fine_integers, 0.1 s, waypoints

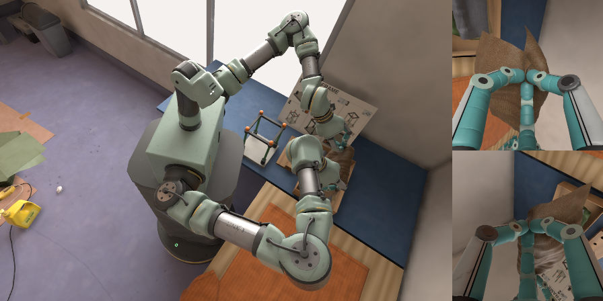R 519 -35 1194, 71 5 -70, -56 64 -53, 1, tips 0 -7 145, 9 6 144, -6 4 144. L 542 136 1195, 71 -10 -70, 67 40 62, 5, tips 0 7 145, 9 -7 144, -11 -7 144. Base. Camera 180 -422 1875, -5 53 -85, 97 21 7
51904,-3488,119436,-10357,21386,-3722,95,0,-669,14496,949,623,14444,-643,365,14380,54174,13590,119519,13462,19783,4415,529,0,695,14482,945,-712,14380,-1094,-730,14387,0,0,0

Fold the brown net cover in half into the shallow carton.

53048,-3005,118849,-10403,21510,-3719,0,0,-288,14297,542,335,14236,-414,212,14250,55365,14118,118846,13490,19890,4379,0,0,411,14373,827,-495,14298,-865,-462,14235,0,0,0
